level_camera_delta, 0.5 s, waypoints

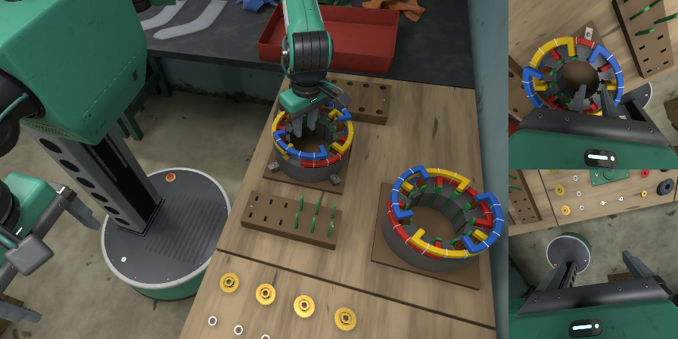R -277 368 136, 0 100 0, -32 0 -95, 110. L 67 575 530, -1 100 0, -86 -1 -51, 29. Base. Camera 729, -8 81 58, 100 9 0

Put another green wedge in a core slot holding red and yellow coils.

R499500500500500500500 L482508371501427499500 B500500500
